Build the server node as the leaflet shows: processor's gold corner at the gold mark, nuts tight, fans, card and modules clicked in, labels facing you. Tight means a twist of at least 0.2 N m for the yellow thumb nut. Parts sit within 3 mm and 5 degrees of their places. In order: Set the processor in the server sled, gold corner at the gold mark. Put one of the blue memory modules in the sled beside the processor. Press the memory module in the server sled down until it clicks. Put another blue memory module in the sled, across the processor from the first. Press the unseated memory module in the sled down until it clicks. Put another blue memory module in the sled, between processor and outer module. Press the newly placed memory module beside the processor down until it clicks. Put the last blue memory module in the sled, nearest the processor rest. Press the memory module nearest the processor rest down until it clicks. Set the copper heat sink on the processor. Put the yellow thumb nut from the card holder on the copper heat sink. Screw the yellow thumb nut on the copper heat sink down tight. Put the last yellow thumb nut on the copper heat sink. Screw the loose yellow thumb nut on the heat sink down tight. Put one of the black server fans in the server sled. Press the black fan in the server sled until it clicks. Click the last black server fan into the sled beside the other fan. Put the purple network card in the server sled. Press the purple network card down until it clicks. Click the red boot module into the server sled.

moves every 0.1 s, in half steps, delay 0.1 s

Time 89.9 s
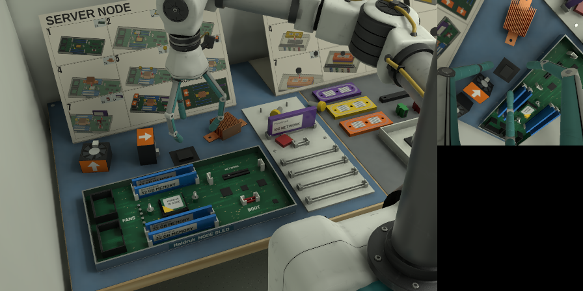C543 R485672452500600501547501412076t500456699i538522700m461522700e570609432

R588504606502480500500
R573514584502484498500
R549524558500488498500
R526526529
hold
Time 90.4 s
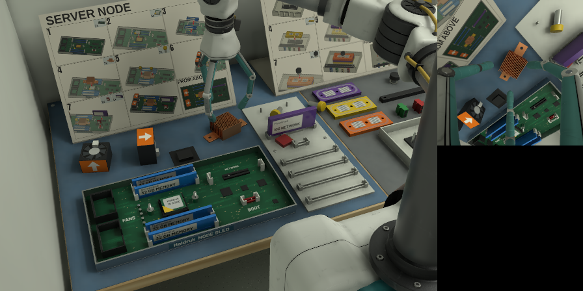C543 R500674470500600501558501418076t500456699i538522700m461522700e581609433

R502508502
R500502498502500500500
hold
hold
R500506498500500500500
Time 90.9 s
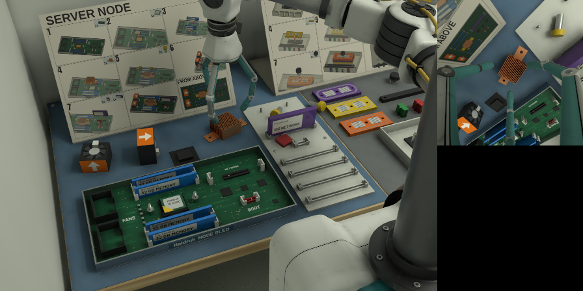C543 R501676471500600501558501419076t500456699i538522700m461522700e582610433

R500516498
R500530498498500500500
R500540496
R498542496
R498538496
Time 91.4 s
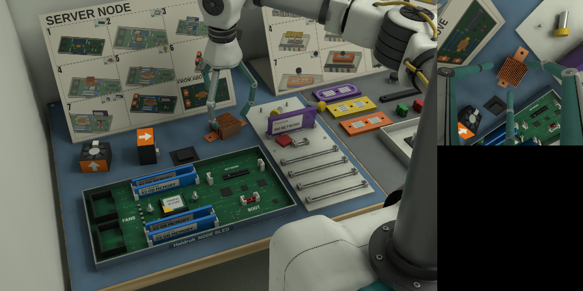C543 R501681471500600500558500419076t500456699i538522700m461522700e582612433

R500526498
R500516498
hold
hold
R498500496
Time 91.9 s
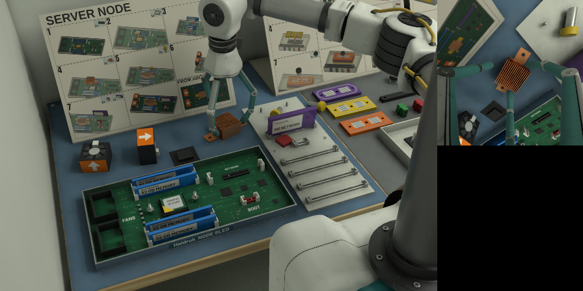C543 R501686471500600500558500419076t500456699i538522700m461522700e582615433

Rt500505500i495497499m505497499
Rt500511500i490494499m510494499
Rt500512500i490494500m510494500
Rt500512500i501500500m510494500
Rt500500499i497499500m503499500
Rt500502499i490495498m508496498
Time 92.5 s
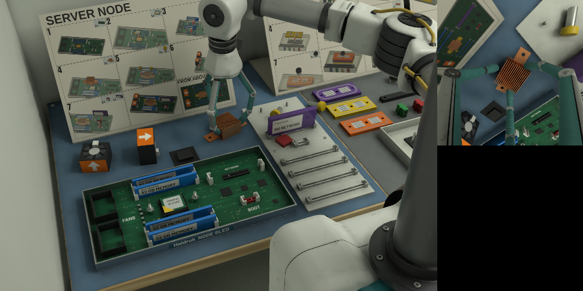C543 R501686470500600500558500419058t500469699i534519700m468518700e582616433

Rt500506498i483491496m514493496
Rt500510497i480490495m517491495
Rt500507498
Rm517493496
hold
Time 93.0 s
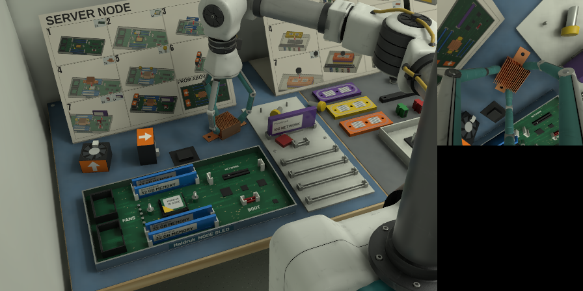C543 R501686471500600500558500419053t500472698i533516699m469515699e582616433

Rm518494496
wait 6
R500488496
R498480496
R495466486
R486456471500504500500
R475450443500506500500i481494496m518495496
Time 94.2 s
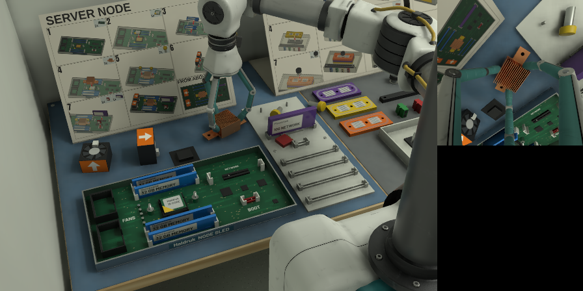C543 R500684470500600500558500419053t500472698i533516699m469515699e582615433

R464448418500510500500
R456452396500512500500
R450458384500514500500
R447464377500516498500
R445470375500516498500m519495496
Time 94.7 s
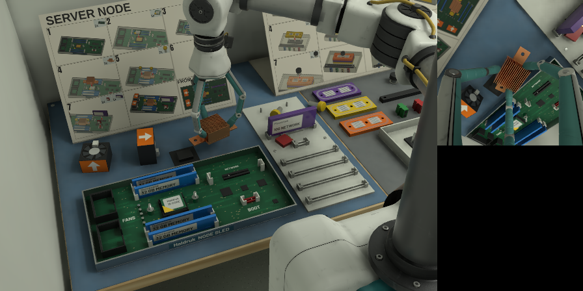C543 R493675453500600500552501415053t500472698i533516699m469515699e580611433

R445476373500516500500
R445482373500516500500
R447486373500518500500
R447492373498516500500
R447498373498516500500
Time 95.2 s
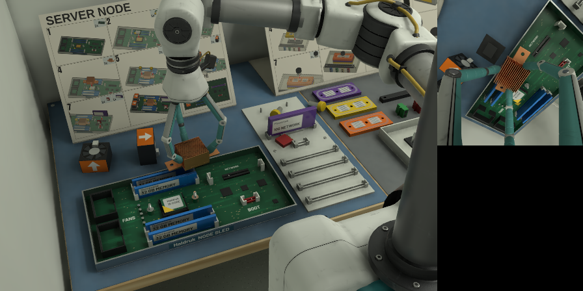C543 R482672428500600501542501409053t500472698i533516699m469515699e571609432

R450506380498514500500m519495496
R459516406500512500500i480494496
R473522437500508500500
R486518467
hold
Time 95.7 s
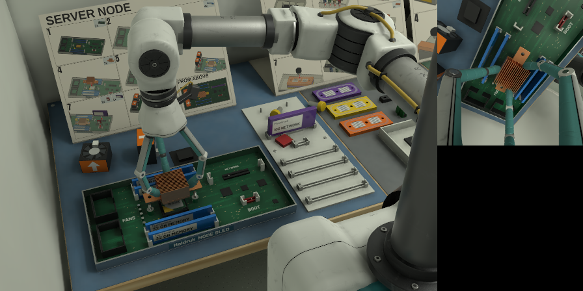C543 R474674409500600501534501406053t500472698i533517699m469515699e560610429

hold
hold
Ri480494496
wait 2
R500498500
Rm519496496
R500502502500502498500t500505499
R500504500
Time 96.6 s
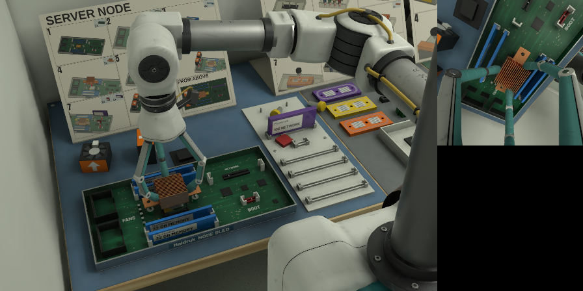C543 R473676408500600500534500406053t500472698i533517699m469516699e559611429

R498510500
R498512498
R500516498i480495496
R500516498
R500514498
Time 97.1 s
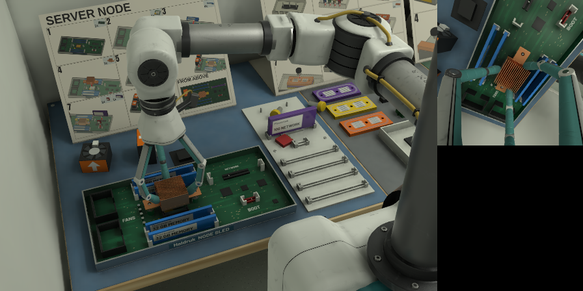C543 R473678408501600500533500406053t500472698i533517699m469516699e559613429

R500510498m520495495
hold
R500500496
hold
hold
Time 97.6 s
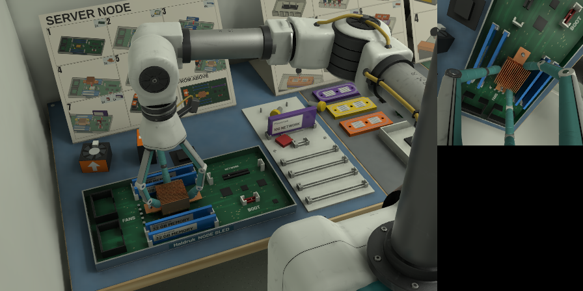C543 R474681408501600500533500406053t500473698i533517699m469516699e559614429

hold
R498498498t500503500i484496497m515496497
Rt500501500i495498499m505499499
Rt500499500i501500500m499500500
Ri501501500m499501500
Rt500498500i501501500m499501500
Rt500497500i501501500m498501500
Rt500492500i504503500m495503500
Rt500490501i505504500m495504500
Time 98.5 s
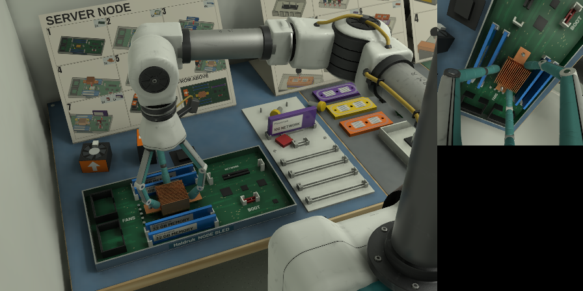C543 R474681408501600500533500406060t500469698i535518699m466517699e559614429

Rt500491501i503503500m498503500
Ri500501500
Rt500497501i497500500
hold
Rt500497501
hold
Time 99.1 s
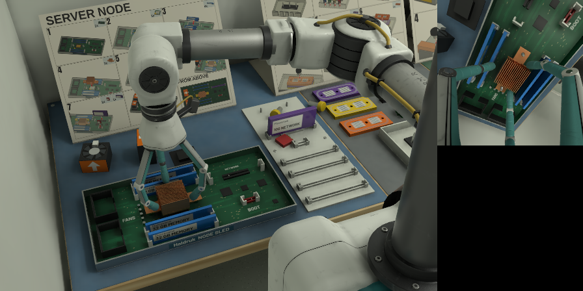C543 R474681408501600500533500406071t500459699i537522699m463521699e559614429

Rt500497500
hold
Rt500497500
hold
Rt500496501
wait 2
R500488498
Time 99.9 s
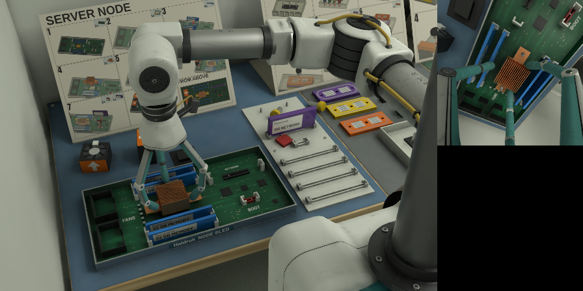C543 R474681408501600500533500406072t500458700i537522699m463521699e559614429

R500476500500498500500
R509462512500488500500t500496500
R521456525500474500500t500503499i498498500m502499500
R541458548500454500500t500510499i493496500m507496500
R558464567500436500500t500512500i490494500m510495500
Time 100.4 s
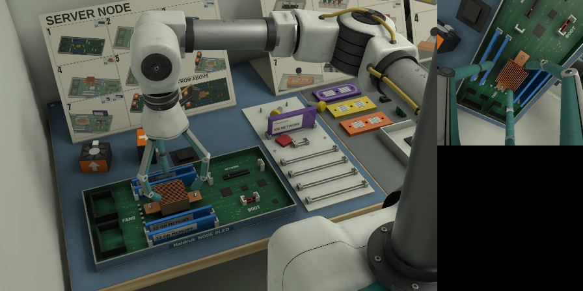C543 R475675411501600500540500408071t500457699i536521699m464520699e561612430

R570472582500422500500t500512500i490494500m510495500
R575478590500414498500t500512500i491494500m510495500
R577484592500410498500t500504499i495497499m505497499
R577486594500410498500t500501500i499500500m501499500
R579490594500410500500t500501500i499499500m501499500
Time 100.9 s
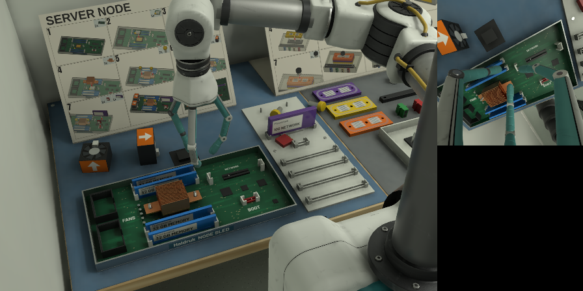C543 R490671428501600500582500443039t500473699i522513699m478513699e575609433

R579492594500410500500t500508499i492496499m508496499
R579494594502408500500t500501500i499499500m501500500
R579496594502408500500t500502500i497498500m503498500
R577498594502408500500t500498501i503502501m497501501
R577500594500410498500
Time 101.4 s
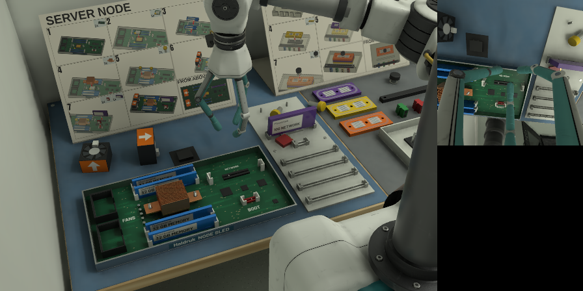C543 R506669447500600501600500502033t500476699i519511699m481511699e591609433

R577504594500410498500
R579506594500410498500m499501500
R579508594502408500500
R579512592502410500500
R575516588502414500500
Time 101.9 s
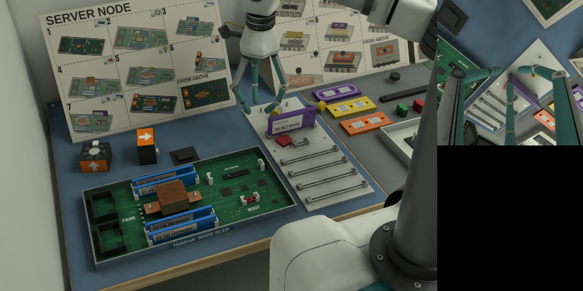C543 R522671467500600500580500560036t500476699i521512699m479512699e602610432

R568522581500420500500
R549528559500440500500
R530532536502462500500
R513524515
hold
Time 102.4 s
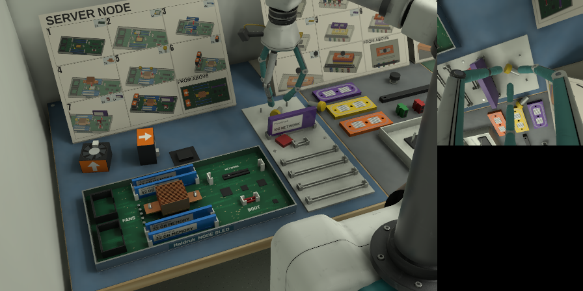C543 R533676481499600500547500588036t500476699i521512699m479512699e607612431

hold
hold
R500498496500500498500
hold
hold
hold
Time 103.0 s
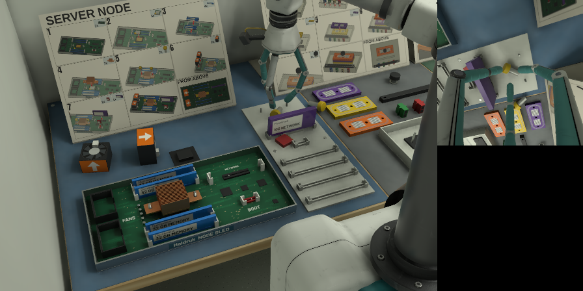C543 R533678481500600501545499589036t500476699i521512699m479512699e608613431

R498506496500496500500
R500516494500490500500
R500530492500488500500
R500536492498488500500
R500536494
R498532496500494500500
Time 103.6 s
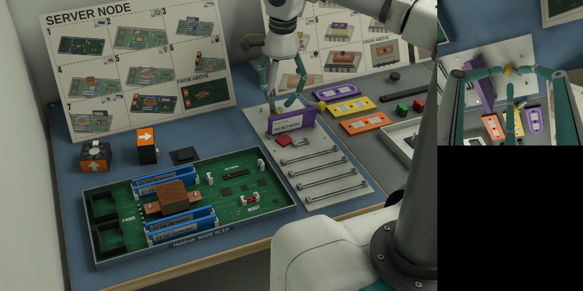C543 R533682480500600500540500592036t500476699i521512699m479512699e608615431

R498524496
R500516496
hold
hold
hold
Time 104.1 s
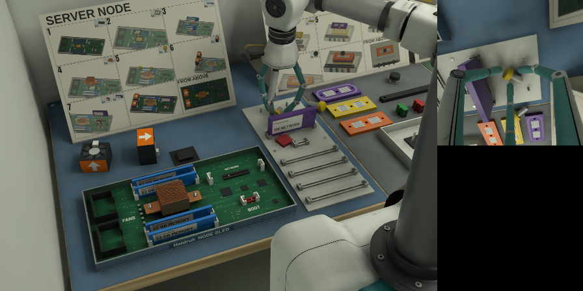C543 R533687480500600500538500593036t500476699i521512699m479512699e608617431

Rt500503500i498498500m502499500
Rt500505500i496497500m504498500
Rt500505500
Rt500505500i496498500m504498500
Rt500505500i496498500m504498500
Rt500505500i496498500m504498500
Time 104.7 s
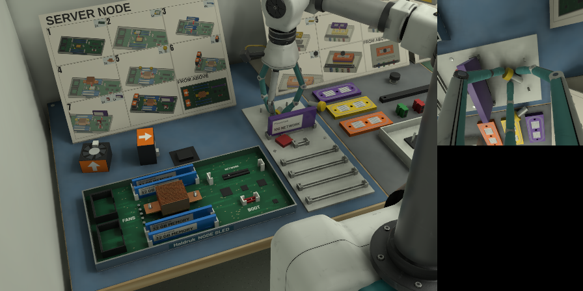C543 R533687480500600500538500593026t500482699i517509699m483510699e608617431

Rt500505500i496498500m504497500
Rt500501500i500499500m504497500
Rt500499500m504497500
Rt500505498i495497498m504497498
Rt500510497i488494496m507495497
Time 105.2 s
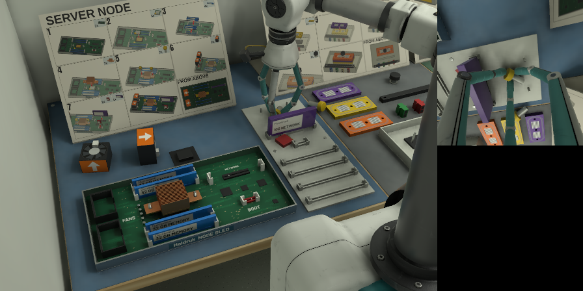C543 R533687480500600500538500593018t500485700i515508700m488507700e608617431

Rt500511497i490494497
Rt500509497m507495497
Ri493493497
Ri493492497m508494497
hold
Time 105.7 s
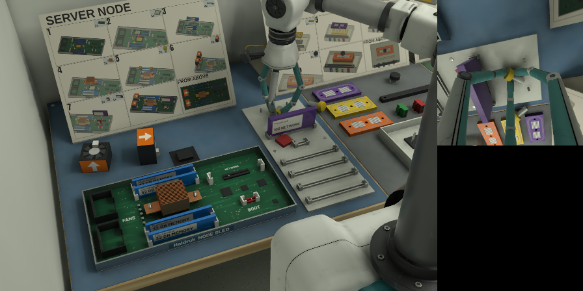C543 R533687480500600500538500593015t500487699i512508699m489508699e608617431

hold
R498490498
R496482496
R480474491500502500500
R459472482i493492497m506493497
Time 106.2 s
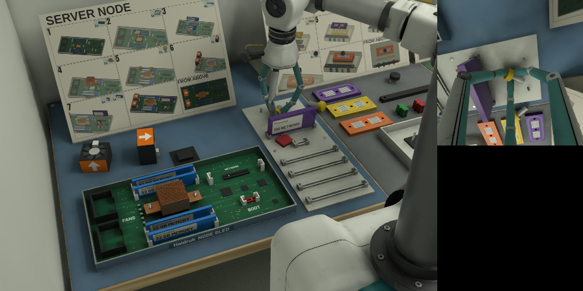C543 R533686480500600500538500593015t500486699i512507699m489507699e608617431

R430476472500504500500
R406484461500506500500
R390492456500506502500
R385500454500506502500
R404510461500506502500
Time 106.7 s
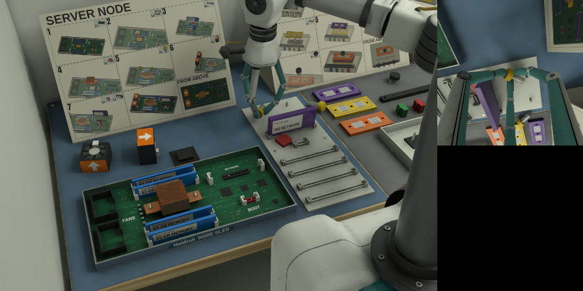C543 R520683475500600500541500591015t500486699i512507699m489507699e598615433

R426518470
R457516480
hold
R494502494
hold
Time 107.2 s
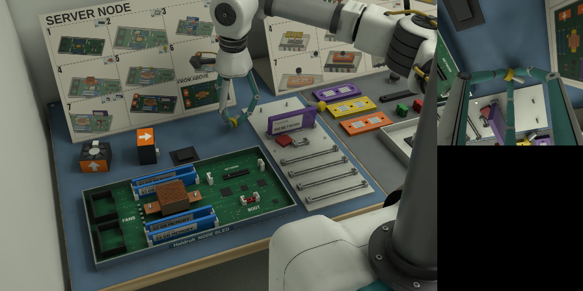C543 R506685470499600500543500590015t500486699i512507699m489507699e588617433

R500498498t500510497i494492497m505494497
hold
R500498498
R500500498
R498506498498500500500
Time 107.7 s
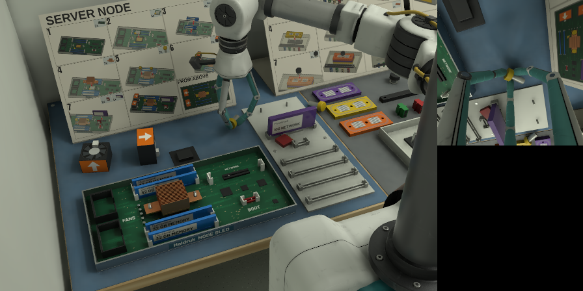C543 R506686470499600500543500590015t500486699i513507699m489507699e588617433

R498512498
R498514498
R498512498498500500500
hold
R498504498
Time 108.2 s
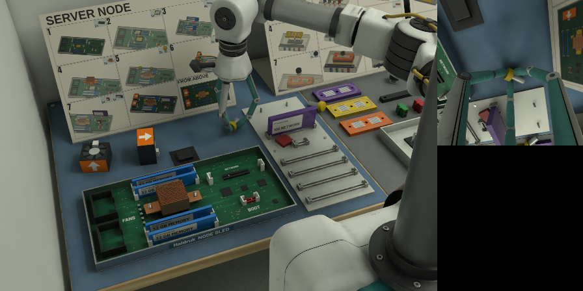C543 R506688470499600499543502590015t500486699i513507699m489507699e588618433

R500500498
Rt500509497m504493498
hold
hold
Rt500507498i496494498m503495499
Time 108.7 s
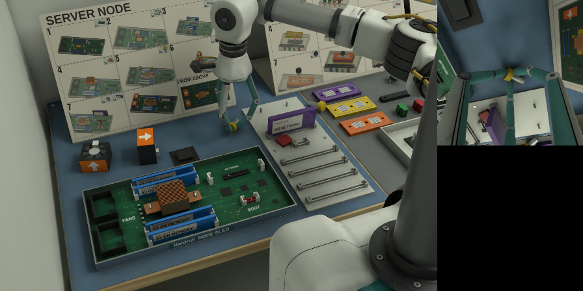C543 R506689470499600498543502590015t500486699i512507699m489507699e588619433

Rt500502499i499498499m501498499
Rt500499500i501500500m500501500
Rt500499500i501501500m499501500
Rt500499500i502501500m498501500
Rt500498500i502501500m497501500
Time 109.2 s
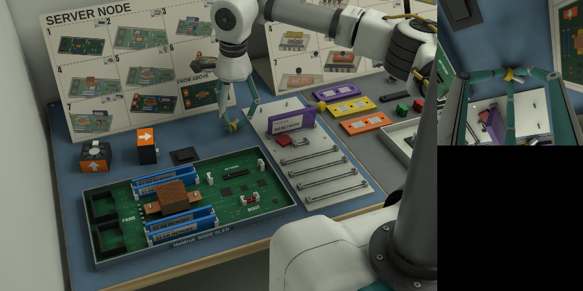C543 R506689470499600498543502590018t500484699i514508699m488508699e588619433

Rt500495500i505502500m495502500
Ri504502500
hold
hold
Rm499501501
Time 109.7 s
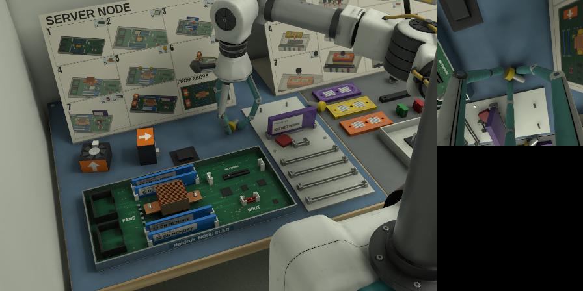C543 R506689470499600498543502590029t500479699i518510699m483510699e588619433

hold
hold
hold
R498496498
hold
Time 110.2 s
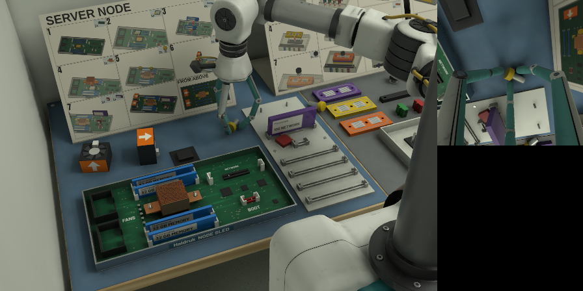C543 R506689470499600498543502590030t500479699i519510699m482511700e588619433

hold
hold
hold
hold
hold
R500486496
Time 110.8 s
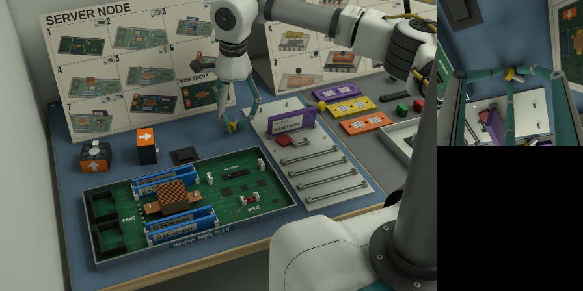C543 R506689470499600498543502590030t500479699i519510699m482511700e587619433

R500474496500502500500
R498462496502514500500e502476500
R498458494506528498500t500497500i502502500m498501500
R495464490510550495500t500494500i504503500m495502500
R493474488514568495500t500495500
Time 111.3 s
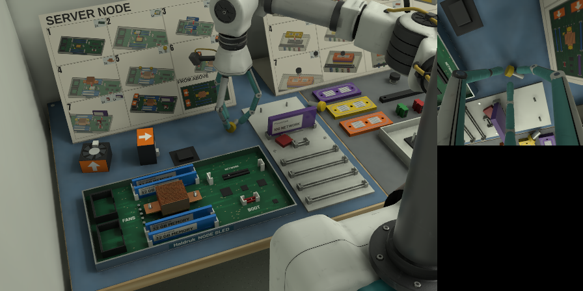C543 R505683470499600500551501586032t500477699i520511699m481511700e588615433

R493484486518580495500
R493488486520586497500
R493490484522590499500
R493490484522590503500
R491492486524590505500
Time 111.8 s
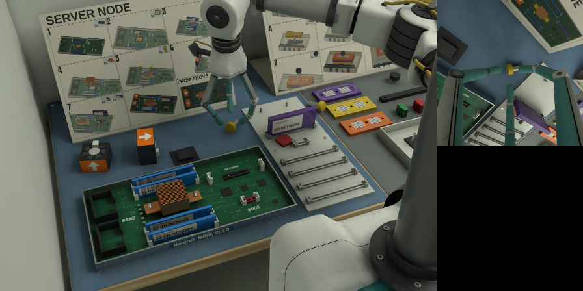C543 R505680468505599511589491545040t500473700i523513699m477513700e587612433

R491492486524590507500
R491492486524590509500
R493492486527590511500
R493494484527590513500
R493494484529588515500
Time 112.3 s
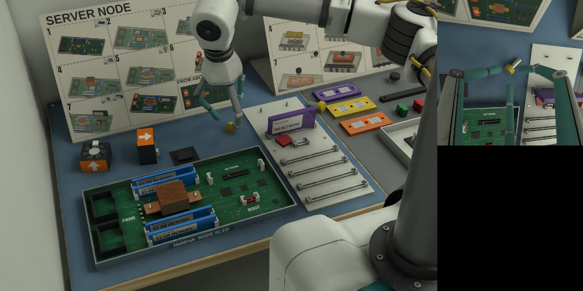C543 R504679467510597524598494483040t500473700i523513699m477513700e584610433

R491494484529588517500
R493494486531586518500
R493494486533586522500
R493496486533584524500
R491496486535584526500
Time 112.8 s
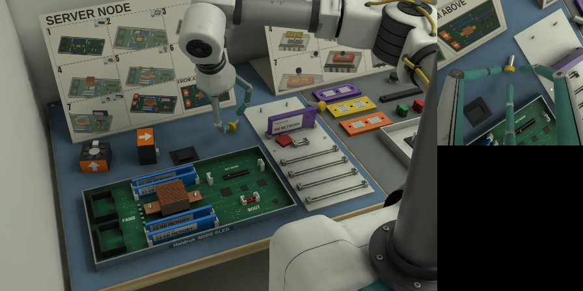C543 R503678465516592536571514431040t500473700i523513699m477513700e580610433

R491496486536582528500e474498497
R491496486536582530500e474488497
R491496484536580532500e472474495
R493496486538578534500e472474495
R493498486538576534500e470470494
